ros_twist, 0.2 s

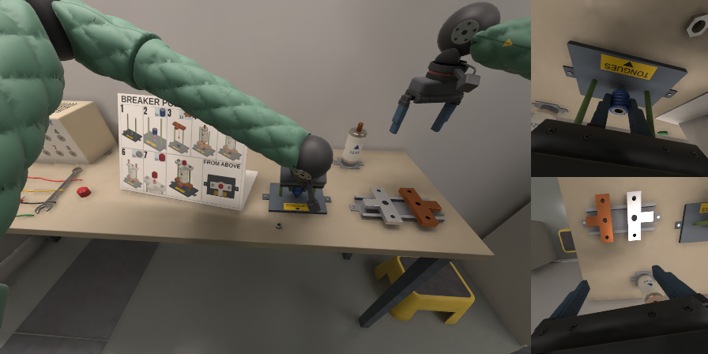R 596 -460 212, 0 0 -100, 0 100 0, 110. L 564 -147 49, 50 -8 -86, 16 99 0, 30. Camera 145 -13 452, 76 -7 -64, -9 -100 0

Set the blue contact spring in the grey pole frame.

right_twist: {linear: {x: 0.000, y: 0.000, z: 0.000}, angular: {x: 0.00, y: 0.00, z: 0.00}}
right_gripper: {position: 0.110}
left_twist: {linear: {x: 0.002, y: -0.001, z: -0.026}, angular: {x: 0.00, y: 0.00, z: 0.00}}
left_gripper: {position: 0.000}
